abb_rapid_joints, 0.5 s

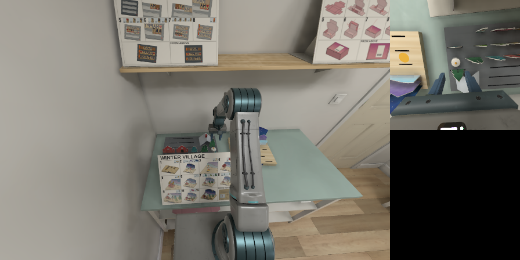R joints 3 44 0 92 0 44 -3, 622 -29 145, 1 0 -100, -1 100 0, 48. Torso joints 593. Base. Head -3 43. Camera 6 147 810, 73 -4 -68, -5 -100 0
MoveAbsJ [3.3,43.8,0.3,91.9,-0.1,43.9,-3.3], vmax, fine, tool0;
g_MoveTo 47.9;
Set_torso [593.3];
Set_base [0.0,0.0,0.0];
Set_head [-2.8,43.0];

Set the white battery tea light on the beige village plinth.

MoveAbsJ [2.8,45.5,0.2,92.7,0.3,41.4,-2.2], vmax, fine, tool0;
